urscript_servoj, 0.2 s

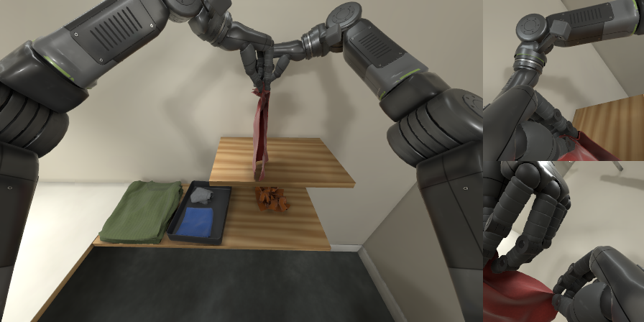R joints 112 18 -78 35 136 -74 -48, 606 -57 615, 13 44 -89, 26 85 46, 0, tips 17 45 123, 21 58 126, 4 53 125, -13 49 121, -28 51 109. L joints 118 20 -78 72 112 -60 -2, 503 -53 629, 17 -30 -94, -44 83 -35, 0, tips 14 -40 125, 24 -50 126, 4 -51 126, -12 -47 122, -27 -49 110. Torso joints 399. Base. Head 0 35. Camera 81 0 707, 81 0 -58, 0 -100 0
servoj([1.9492, 0.3097, -1.3559, 0.6145, 2.3802, -1.2986, -0.8444]) # right
rq_move(255) # right
set_thumb([0.017, 0.045, 0.123]) # right
set_index([0.021, 0.058, 0.126]) # right
set_middle([0.004, 0.053, 0.125]) # right
set_ring([-0.013, 0.049, 0.121]) # right
set_little([-0.028, 0.051, 0.109]) # right
servoj([2.0575, 0.3566, -1.3558, 1.2621, 1.9611, -1.0541, -0.0395]) # left
rq_move(255) # left
set_thumb([0.014, -0.040, 0.125]) # left
set_index([0.024, -0.050, 0.126]) # left
set_middle([0.004, -0.051, 0.126]) # left
set_ring([-0.012, -0.047, 0.122]) # left
set_little([-0.027, -0.049, 0.110]) # left
set_torso([0.399])
set_base([0.000, 0.000, 0.0000])
set_head([0.0011, 0.6180])

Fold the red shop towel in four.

servoj([1.9222, 0.3505, -1.3513, 0.6553, 2.3710, -1.2965, -0.8587]) # right
set_thumb([0.017, 0.059, 0.116]) # right
set_index([0.020, 0.045, 0.121]) # right
set_middle([0.005, 0.049, 0.122]) # right
servoj([2.0327, 0.3317, -1.3648, 1.2691, 1.9396, -1.0220, -0.0303]) # left
set_thumb([0.018, -0.063, 0.116]) # left
set_index([0.020, -0.037, 0.120]) # left
set_middle([0.005, -0.044, 0.123]) # left
set_little([-0.027, -0.050, 0.110]) # left
set_base([0.000, 0.000, -0.0002])
